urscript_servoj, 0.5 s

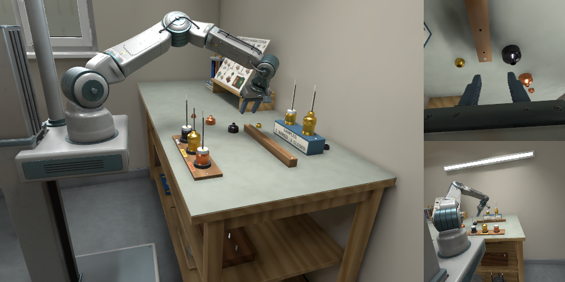R joints -29 60 -55 78 74 87 48, 657 108 104, -7 50 -86, -99 -11 2, 44. Torso joints 551. Base. Camera 215 -931 432, 25 89 -39, 97 -26 2
servoj([-0.5134, 1.0493, -0.9528, 1.3671, 1.2834, 1.5210, 0.8384])
rq_move(153)
set_torso([0.551])
set_base([0.000, 0.000, 0.0000])

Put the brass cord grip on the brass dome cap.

servoj([-0.4825, 1.2268, -0.9029, 1.0841, 1.4411, 1.3663, 1.2139])
set_base([0.000, 0.000, -0.0007])
